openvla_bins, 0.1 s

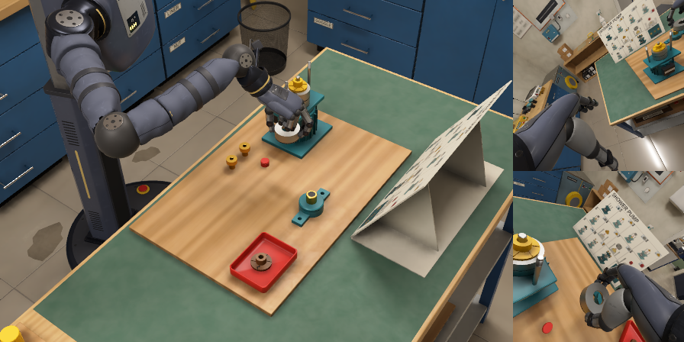R 73 -99 1658, 4 71 70, 98 12 -17, 53, tips 15 12 125, 24 80 125, 6 81 125, -10 41 57, -22 41 52. L 41 -598 1937, 3 71 70, -89 -30 34, 96, tips 15 12 123, 21 -106 124, 4 -106 125, -13 -107 122, -28 -104 102. Base. Camera 1261, -3 -71 -70

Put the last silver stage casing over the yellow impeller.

129 110 120 128 128 128 102 128 128 128 128 128 128 128 128 128 128 128 128 128 128 128 128 128 128 128 128 128 255 128 128 128 128 128 128 128 128 128 128 128 128 128 128 128 128 128 128
